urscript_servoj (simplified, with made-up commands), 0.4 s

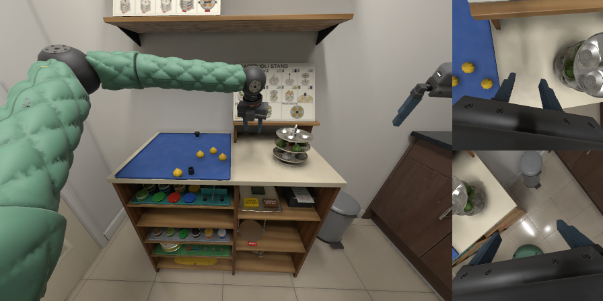R joints 139 69 -104 126 -76 99 -110, 571 -360 281, 33 -9 -94, -26 -97 0, 110. L joints 120 34 -105 108 94 -75 -115, 771 51 158, 36 -5 -93, -13 -99 1, 47. Torso joints 453. Base. Camera 148 18 398, 85 20 -49, 23 -97 0
right: servoj([2.4246, 1.2050, -1.8076, 2.2022, -1.3320, 1.7347, -1.9151])
right: rq_move(0)
left: servoj([2.0934, 0.6009, -1.8389, 1.8871, 1.6485, -1.3063, -2.0016])
left: rq_move(146)
set_torso([0.453])
set_base([0.000, 0.000, 0.0000])

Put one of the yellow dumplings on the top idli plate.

right: servoj([2.4247, 1.2055, -1.8076, 2.2008, -1.3319, 1.7353, -1.9166])
left: servoj([2.0901, 0.7216, -1.8898, 1.9059, 1.7310, -1.3971, -1.9500])
set_base([0.000, 0.000, -0.0001])
